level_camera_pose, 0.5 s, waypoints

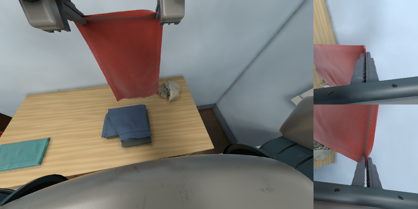R 10 129 439, -12 57 81, -8 -82 57, 6. L -240 129 400, -12 58 81, -9 -82 57, 3. Base. Head -9 57. Camera 1525, 0 84 54, 100 0 0
R503532360488557581492418557006 L440532350488558581491418557003 B500500500 E500500

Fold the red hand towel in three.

R502532359488557581492418557007 L439532350488558581492418557000 B480574499
